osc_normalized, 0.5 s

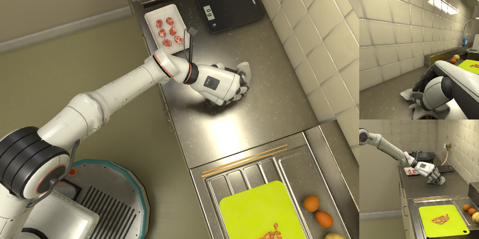R 382 795 48, 31 59 -75, 95 -21 23, 4, tips 21 48 177, 31 71 178, 5 75 180, -17 75 171, -39 73 155. Camera 366 397 873, -11 21 -97, 89 45 -1

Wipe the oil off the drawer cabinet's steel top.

[0.359, -0.427, 0.001, 0.000, 0.000, 0.000, 1.00, 0.000, 0.000, 0.000, 0.000, 0.000, 0.000, 0.000, 0.000, 0.000, 0.000, 0.000, 0.000, 0.000, 0.000, 0.000]
